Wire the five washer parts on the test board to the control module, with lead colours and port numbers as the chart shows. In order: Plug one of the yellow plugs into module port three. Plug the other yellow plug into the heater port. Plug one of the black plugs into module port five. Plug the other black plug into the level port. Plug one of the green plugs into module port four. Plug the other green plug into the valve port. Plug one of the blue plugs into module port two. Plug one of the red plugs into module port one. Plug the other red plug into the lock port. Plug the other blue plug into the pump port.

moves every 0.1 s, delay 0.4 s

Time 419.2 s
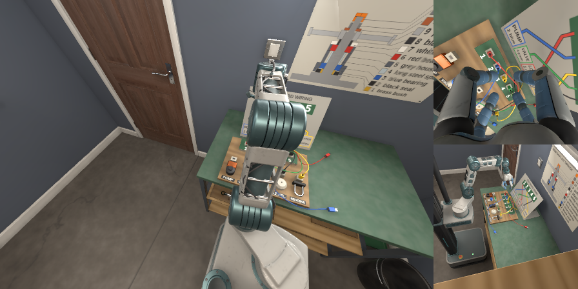C552 R560620378517598511598483495050t500465658i535500657m500535658r465500658e528548302 E520552

R550503490515523495500
R550502489515523496500
R550502489516522496500
R550503489516521496500
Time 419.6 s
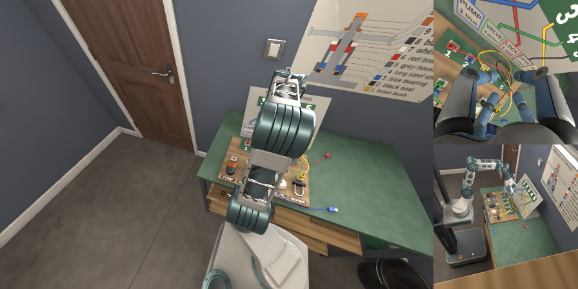C552 R584621373533593519586479453050t500466658i535500657m500535658r465500658e531547298 E520552

R550503489517521497500
R550505490518520497500
R550509490519519497500
R548514491520519498500
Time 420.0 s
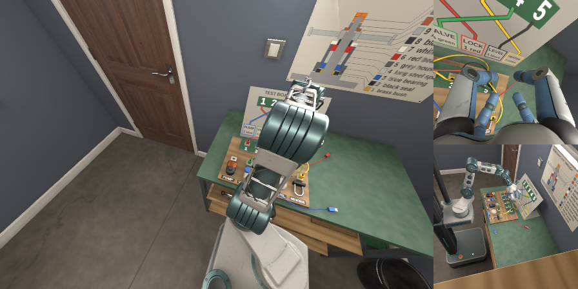C552 R603622369544586525567487427050t500465658i535500657m500535658r465500658e534547296 E520552

R545521493521518499500
R541529495521517499500
R536536498522517499500e529517515
R531540499522516499500e530521516
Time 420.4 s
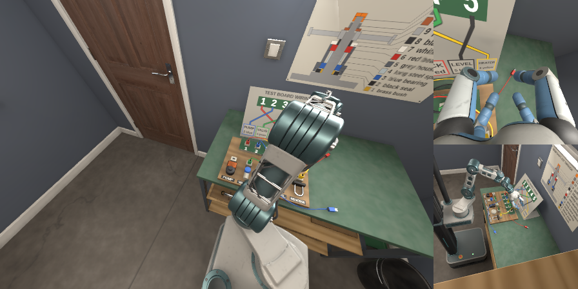C552 R625624365556577531542507409050t500466658i535500657m500535658r465500658e541548298 E520552

R523539500520513500500e529523515
R519536501518511500500
R515531502513507500500
R512525501507504499500
